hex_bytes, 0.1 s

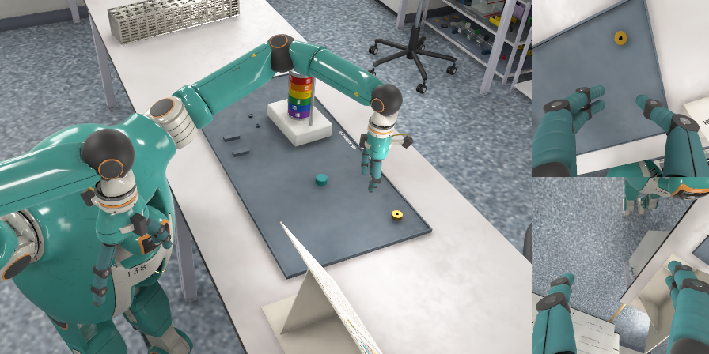R -212 741 634, 0 100 0, 55 0 84, 126, tips 0 -75 146, 12 74 147, -12 74 147. L 274 957 1112, -2 100 0, -2 0 -100, 43, tips 0 31 145, 12 -29 147, -12 -30 146. Base. Camera 1108, 1 65 76, 100 -1 0

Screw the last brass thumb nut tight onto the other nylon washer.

8008008008008008000008008008008008008008008008008A78078A1810801740A7A800800800800800800800800800800800800
